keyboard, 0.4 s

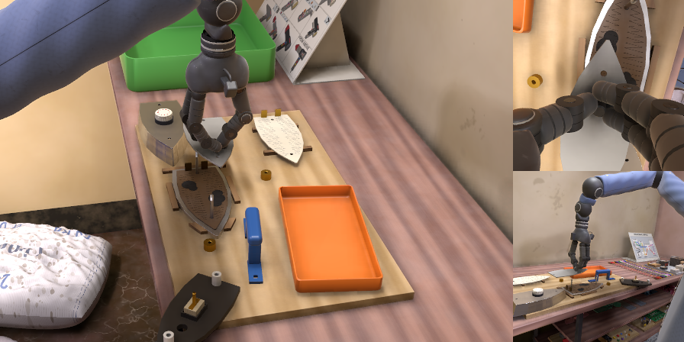R -52 703 1219, -2 100 3, -96 -1 -28, 0, tips 0 -12 176, 15 3 175, -15 15 178. Base. Camera 830, 2 53 85, 100 -3 0

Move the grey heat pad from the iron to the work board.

> d7 f13 w91 i2 q2 j1
